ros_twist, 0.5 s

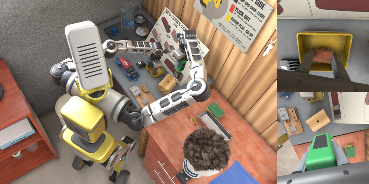R 473 -233 280, -1 0 -100, 90 -43 0, 42. L 542 -55 18, 0 0 -100, -61 -79 0, 41. Base. Camera -422 -445 1383, 47 24 -85, 52 -85 5

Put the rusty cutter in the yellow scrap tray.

right_twist: {linear: {x: 0.000, y: 0.000, z: 0.000}, angular: {x: 0.00, y: 0.00, z: 0.00}}
right_gripper: {position: 0.032}
left_twist: {linear: {x: 0.002, y: 0.000, z: 0.001}, angular: {x: 0.01, y: 0.01, z: 0.00}}
left_gripper: {position: 0.056}
cmd_vel: {linear: {x: 0.000, y: 0.000}, angular: {z: 0.000}}
